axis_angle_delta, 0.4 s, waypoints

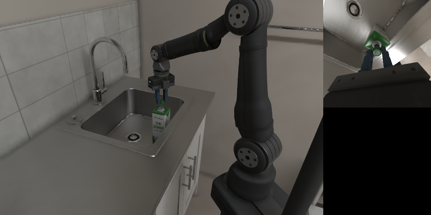R 460 168 272, 0 0 -100, 14 -99 0, 26. Camera -414 509 783, 80 -32 -50, -36 -93 0

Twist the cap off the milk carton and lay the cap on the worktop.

position: -0.2 0.1 0.0; rotation: 0.02 -0.32 -0.95 0.7; gripper: 0.0
